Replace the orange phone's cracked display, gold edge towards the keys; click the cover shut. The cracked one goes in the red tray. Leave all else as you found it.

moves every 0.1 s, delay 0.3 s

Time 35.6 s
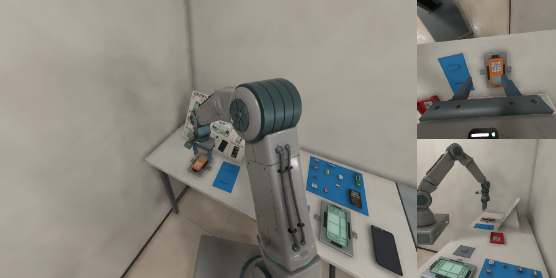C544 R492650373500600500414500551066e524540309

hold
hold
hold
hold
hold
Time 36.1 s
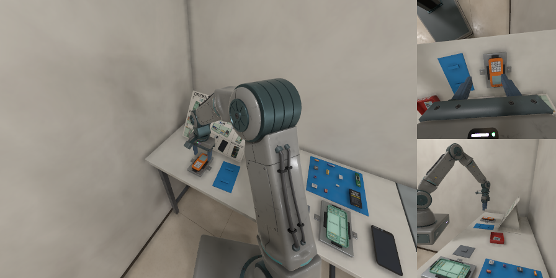C544 R492650373500600500414500551066e523540309

hold
hold
hold
hold
hold
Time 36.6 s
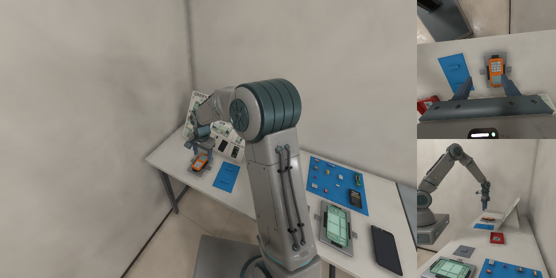C544 R492650373500600500414500551066e523540309

done
